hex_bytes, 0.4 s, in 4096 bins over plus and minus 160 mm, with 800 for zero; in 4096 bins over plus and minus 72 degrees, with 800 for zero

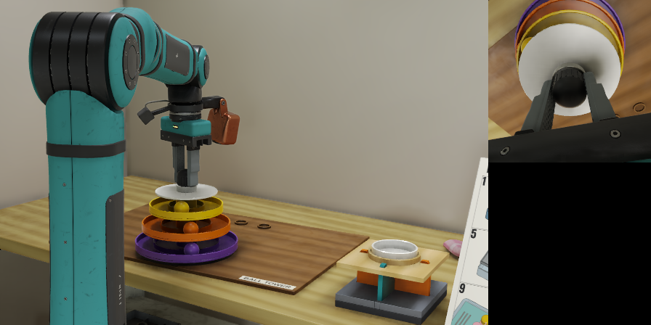R -114 347 1495, 0 100 0, -65 0 76, 34. Camera 507, 0 21 98, 100 -1 0

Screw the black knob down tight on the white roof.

8037F5804804808CE0BD8
